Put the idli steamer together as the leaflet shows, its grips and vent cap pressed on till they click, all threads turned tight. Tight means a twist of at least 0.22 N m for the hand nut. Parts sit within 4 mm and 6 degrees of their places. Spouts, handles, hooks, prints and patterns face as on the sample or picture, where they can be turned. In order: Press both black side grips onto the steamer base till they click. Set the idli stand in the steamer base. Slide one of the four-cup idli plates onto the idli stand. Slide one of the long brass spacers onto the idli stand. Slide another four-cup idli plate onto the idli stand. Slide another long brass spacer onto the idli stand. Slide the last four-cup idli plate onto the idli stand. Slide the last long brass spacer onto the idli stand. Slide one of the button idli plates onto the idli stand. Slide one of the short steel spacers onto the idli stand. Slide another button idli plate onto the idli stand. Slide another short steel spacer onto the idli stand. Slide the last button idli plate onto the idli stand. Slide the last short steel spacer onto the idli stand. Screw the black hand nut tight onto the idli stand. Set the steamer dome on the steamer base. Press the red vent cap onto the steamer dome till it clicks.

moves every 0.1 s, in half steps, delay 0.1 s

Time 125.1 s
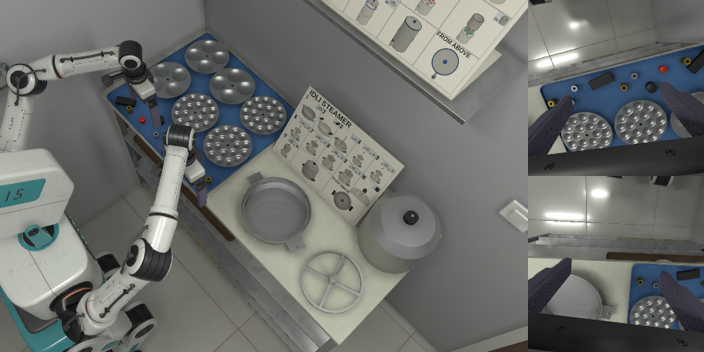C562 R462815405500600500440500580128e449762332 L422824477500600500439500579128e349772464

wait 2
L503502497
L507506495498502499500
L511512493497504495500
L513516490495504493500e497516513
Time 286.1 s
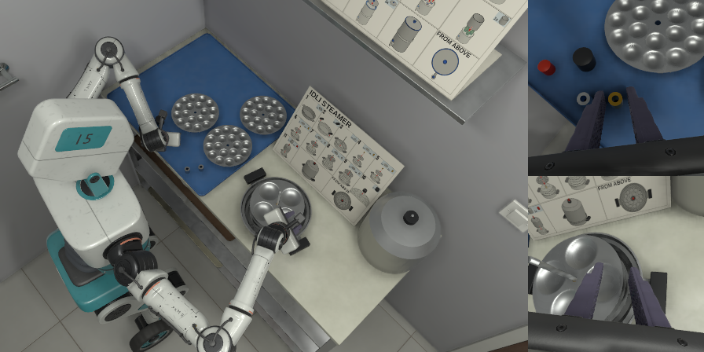C562 R544854396536577553548534419038e487809293 L432883491502582558600500496032e396790507

hold
hold
hold
hold
L501472498
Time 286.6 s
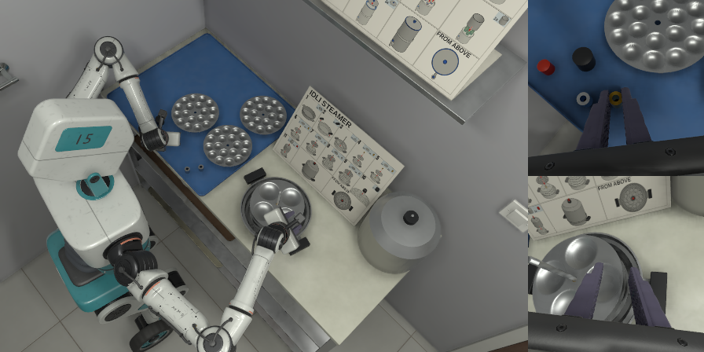C562 R544854396536577553548534419038e487809293 L432883491503582557600499496017e395790507

L502448497e480466493
L509446492
L518456486502502501500
L525470484502512501500
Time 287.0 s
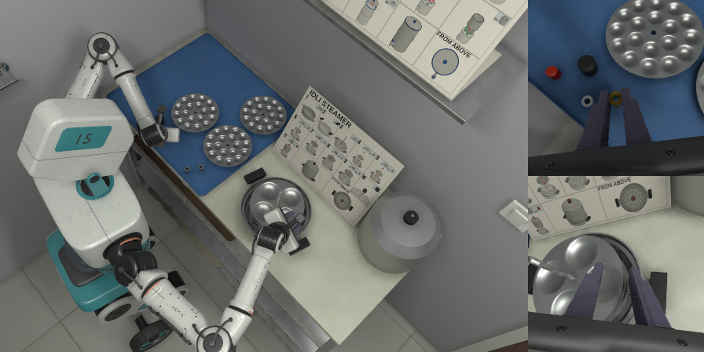C562 R544854396536577553548534419038e487809293 L433874490503582557600499496017e392785506

L530480480500522500500
L543480470500530500500
L557476458500534500500
L565472451500536500500
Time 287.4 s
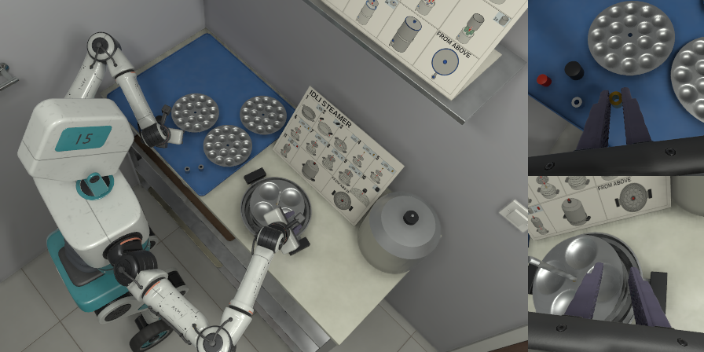C562 R544854396536577553548534419038e487809293 L442868484513582556597500478017e396781502

L568470451500536500500e521484476
L568470451498536499500e517484475
L566470450500538497500
L566470450501538498500
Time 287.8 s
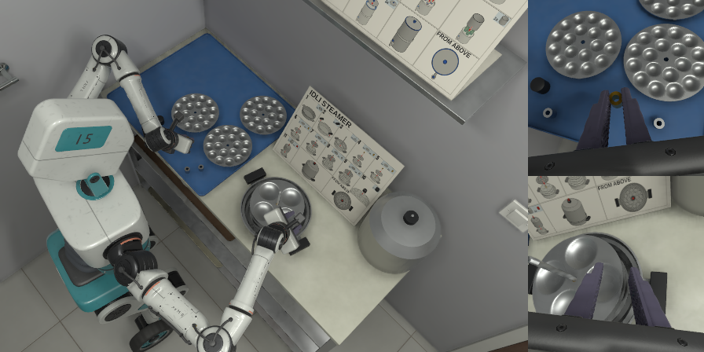C562 R544854396536577553548534419038e487809293 L455862474525582551589501455017e400778498

L566470450500538500500
L567470448498536499500
L566470447498536499500
L566470447500538500500e515496484
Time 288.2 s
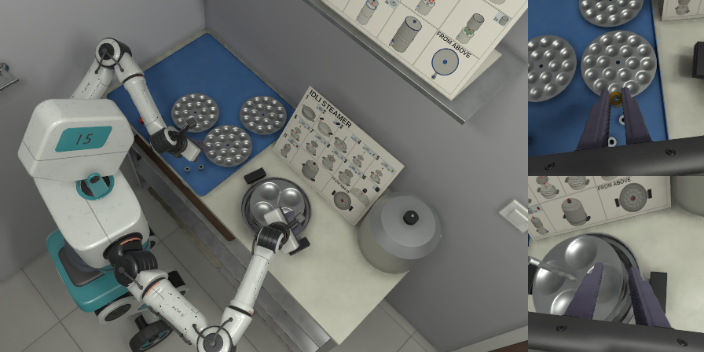C562 R544854396536577553548534419038e487809293 L469856463539582542573500432017e403778494

L564470449500538500500
L563470447500538497500
L563472447500538497500
L564470446500538500500
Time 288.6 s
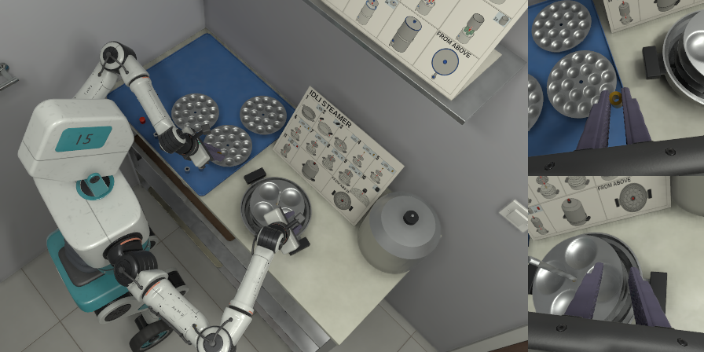C562 R544854396536577553548534419038e487809293 L484849451549582529550500414017e407778491

L564470446500536500500
L563470447498536499500
L563468447500538497500
L561470446501538498500
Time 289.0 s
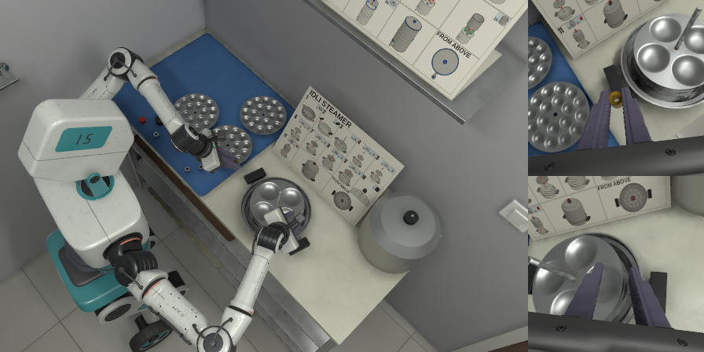C562 R544854396536577553548534419038e487809293 L498842439555582514524500403017e413780487

L561470446500538500500
L561470446498538499500
L560470448500536497500
L554474453501532498500
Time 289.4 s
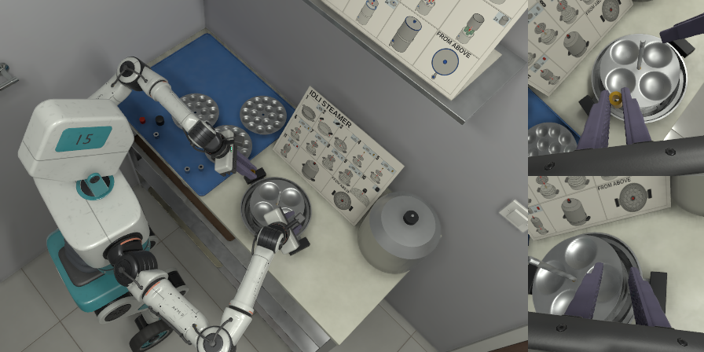C562 R544854396536577553548534419038e487809293 L512836427557582497495500400017e420785481

L547476458501528498500
L534482468500522497500
L524486478500516497500
L514492488
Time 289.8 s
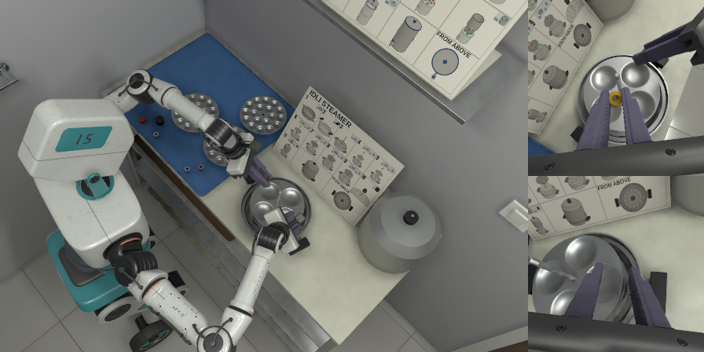C562 R544854396536577553548534419038e487809293 L523830417555582485473500404017e427789472

L505498496500502500500
hold
L499500502
hold
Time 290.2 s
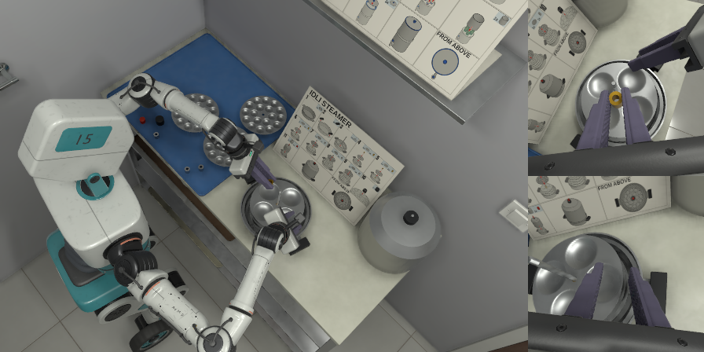C562 R544854396536577553548534419038e487809293 L524830416555582483471500404017e428789471

hold
L514502498
L529502495
L534504491
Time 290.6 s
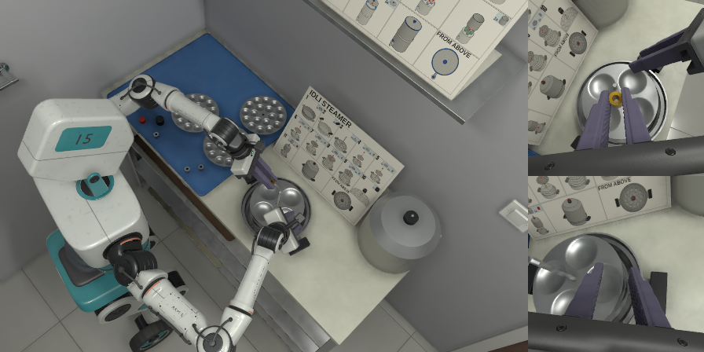C562 R544854396536577553548534419038e487809293 L527830416555582483471500404017e429790468

L532504491
L524504495
L515504497
L507506498
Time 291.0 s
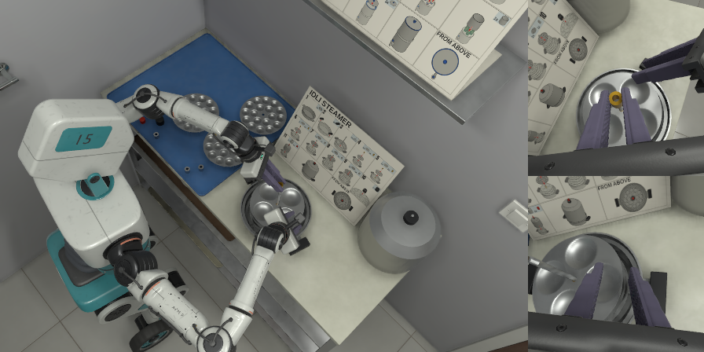C562 R544854396536577553548534419038e487809293 L532831415555582483471500404017e431792463

L501508498
L499508502
L499508502
L500508500
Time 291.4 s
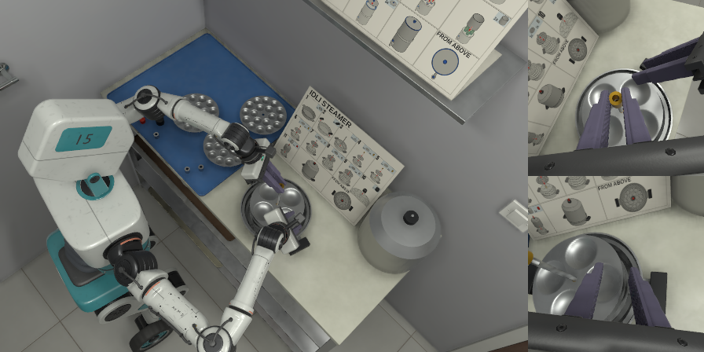C562 R544854396536577553548534419038e487809293 L532833414555582483471500404017e432793463

L500508500
L500506500
hold
hold
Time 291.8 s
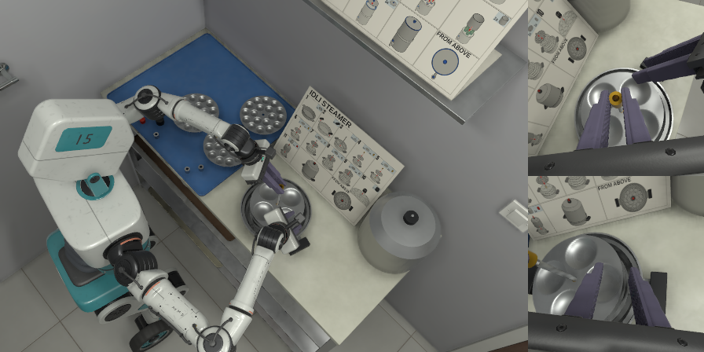C562 R544854396536577553548534419038e487809293 L533834414555582483471500404017e432793463

hold
L500512500
L500524500
L500520500
hold
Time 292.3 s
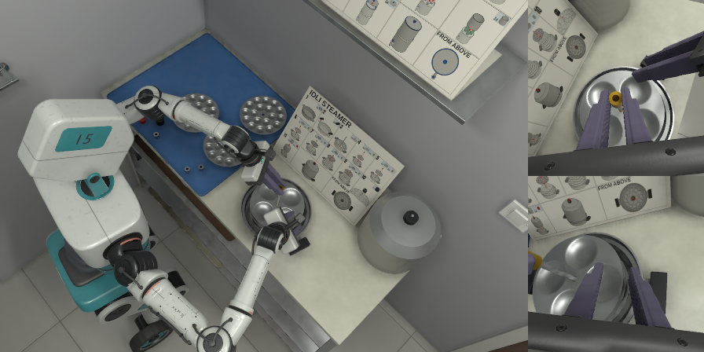C562 R544854396536577553548534419038e487809293 L532837414555582483471500404017e432795464

hold
hold
L500520500
L500544500
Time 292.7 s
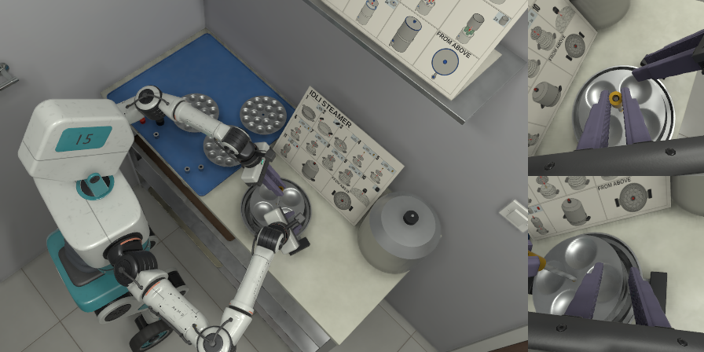C562 R544854396536577553548534419038e487809293 L533838414555582483471500404017e432795465

L500562500
L499566502
L500562500
L500552500
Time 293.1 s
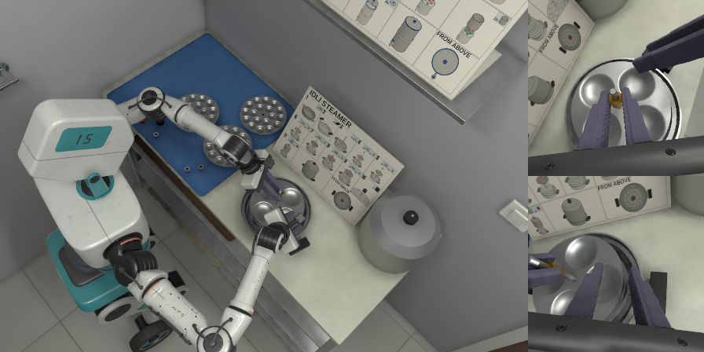C562 R544854396536577553548534419038e487809293 L533852414555582483471500404017e433802468

L500536500
L500522500500500500515
L499512502
hold
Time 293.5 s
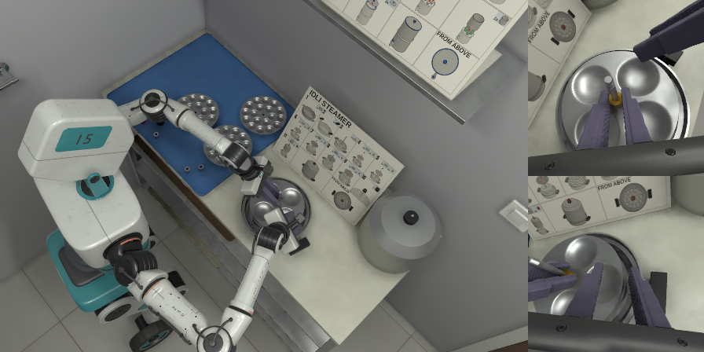C562 R544854396536577553548534419038e487809293 L533859414555582483471500404017e434804468

hold
hold
hold
L484480505
R498500499 L463460509500500500506e479462531
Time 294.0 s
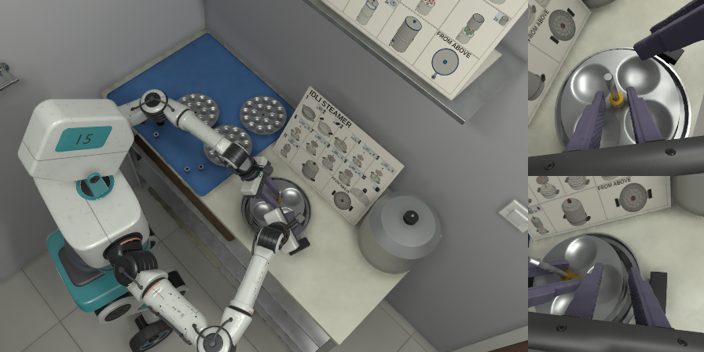C562 R544854396536577553548534419038e487809293 L532859414555582483471500404032e434804468

R490496497 L442444511
R476490495 L427438507497496500500
R452482491500502500500 L422444493494488501500
R426474491500504500500 L418458483492482501500
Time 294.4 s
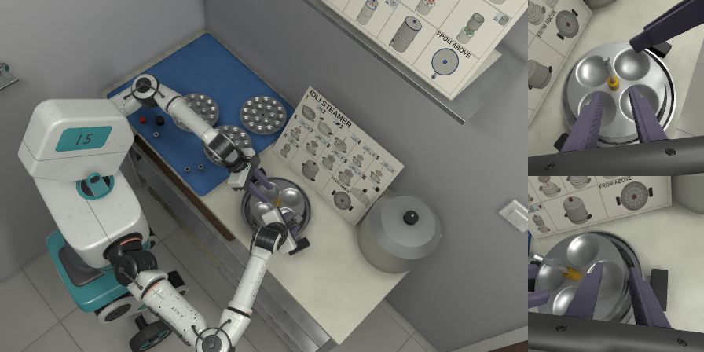C562 R540853395536577553548534419038e485811291 L519846416556581484473499404038e425792479

R414472504500504500500 L419468491487478500500
R412476526499504502500 L426474514484474501500
R426486557499504502500e525452534 L443486552486472502500
R445496579499504502500 L459500580486474502500
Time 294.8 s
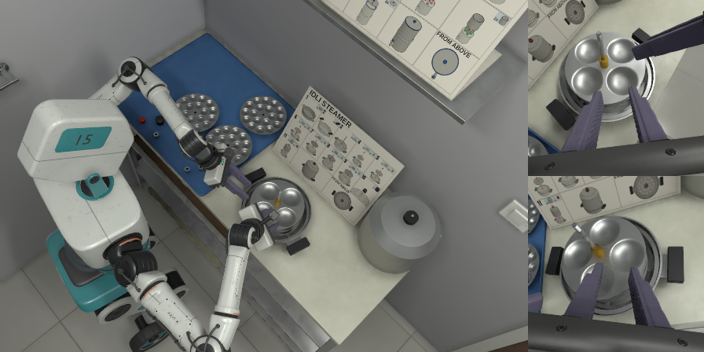C562 R524847397538577552545534417038e484811290 L503840416559580486488491401038e418785485

R464502590500504500500 L477508596487478500500
R478510594502504501500 L490514603489482502500
R491512591 L500520603492484501500e453524552
R499516590502502501500 L505522602494484501500e456524544
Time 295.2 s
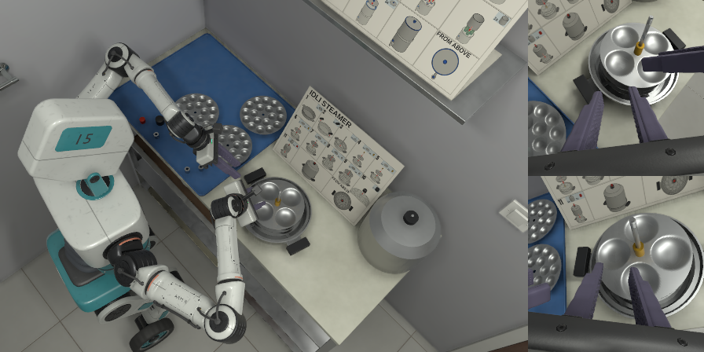C562 R515848418539577550542534416038e495794312 L497841438561578489507481402038e403789502

R502516590 L509522600494486501500e460528540
R506518588500502500500 L512524603494488501500e462532536
R510520586 L514526601496490499500e467532530
R513520585501502498500 L515528599496490499500e471532525
